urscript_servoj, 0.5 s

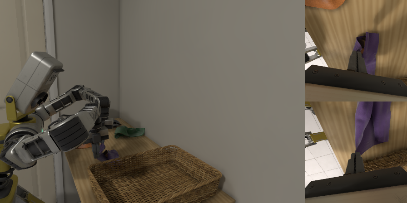R joints 132 49 -108 127 -64 85 -21, 329 -166 98, 6 0 -100, 100 6 6, 2. L joints 116 17 -99 97 117 -85 -34, 389 9 90, -3 -3 -100, 94 -34 -2, 2. Torso joints 278. Base. Camera 181 -1028 532, 43 88 -21, 90 -43 4
servoj([2.2989, 0.8593, -1.8921, 2.2096, -1.1119, 1.4830, -0.3700]) # right
rq_move(251) # right
servoj([2.0302, 0.2982, -1.7277, 1.6843, 2.0399, -1.4902, -0.5852]) # left
rq_move(251) # left
set_torso([0.278])
set_base([0.000, 0.000, 0.0000])

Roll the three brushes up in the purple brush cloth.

servoj([2.2690, 0.8585, -1.9056, 2.2537, -1.1266, 1.4544, -0.3346]) # right
rq_move(254) # right
servoj([2.1137, 0.3593, -1.7732, 1.9078, 2.0545, -1.4166, -0.2071]) # left
rq_move(255) # left
set_base([0.000, 0.000, 0.0002])
